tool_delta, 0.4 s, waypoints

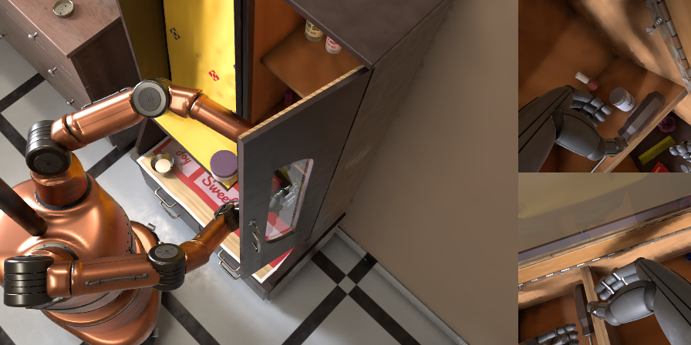R 137 1507 586, 49 -78 39, 85 52 -4, 13, tips 12 27 104, 18 52 105, 3 52 105, -11 53 103. L 156 1427 655, 9 100 -2, -74 5 -67, 36, tips 13 -15 104, 18 -64 105, 4 -63 106, -10 -64 102. Camera 2425, 2 92 39, 100 -3 0

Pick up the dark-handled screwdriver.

R500500500t500500500i500500500m500500500r500500500 L499500501500500500501t500500500i500500500m500500500r500500500
